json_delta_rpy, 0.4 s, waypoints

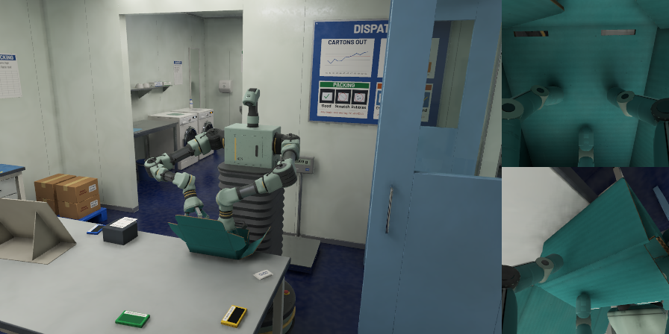R 486 -102 885, 38 47 -80, -36 87 34, 93, tips 0 -36 147, 80 45 141, -31 15 146. L 495 35 818, 0 0 -100, 86 52 0, 55, tips 0 35 146, 31 -18 147, -31 -17 147. Base. Camera 1930 635 1619, -91 -31 -26, -32 95 1

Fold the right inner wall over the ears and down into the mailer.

{"right": {"position": {"x": 2.5, "y": 2.1, "z": -2.4}, "rotation": {"roll": -0.1, "pitch": 0.2, "yaw": -0.3}, "grip": 0.54, "thumb": {"thumb_x": 0.0, "thumb_y": 0.0, "thumb_z": 0.3}, "index": {"index_x": -11.9, "index_y": -1.5, "index_z": 5.1}, "middle": {"middle_x": 0.1, "middle_y": 2.6, "middle_z": 0.9}}, "left": {"position": {"x": -0.5, "y": 0.6, "z": 44.6}, "rotation": {"roll": 0.2, "pitch": 0.0, "yaw": 0.1}, "grip": 0.42, "thumb": {"thumb_x": 0.0, "thumb_y": -0.7, "thumb_z": 0.7}, "index": {"index_x": -1.0, "index_y": -4.1, "index_z": 1.0}, "middle": {"middle_x": -4.0, "middle_y": -5.0, "middle_z": 2.0}}, "base": {"forward": 0.4, "left": 0.1, "turn_left": 0.0}}
